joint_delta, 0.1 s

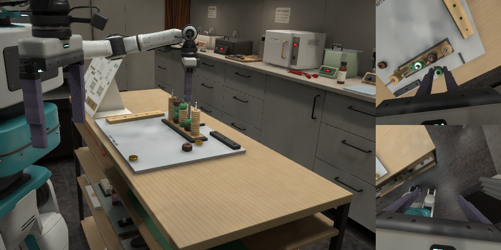R joints 130 52 -96 123 -56 97 -108, 318 -194 274, 0 0 -100, 0 -100 0, 128. L joints 70 78 -55 68 -100 103 4, 411 625 142, 0 0 -100, -28 96 0, 32. Torso joints 388. Base. Camera 655 -749 493, -16 93 -32, 98 18 3

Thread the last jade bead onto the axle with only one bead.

R498501499502498498500500 L553489489541505548455468 T502 B500500500
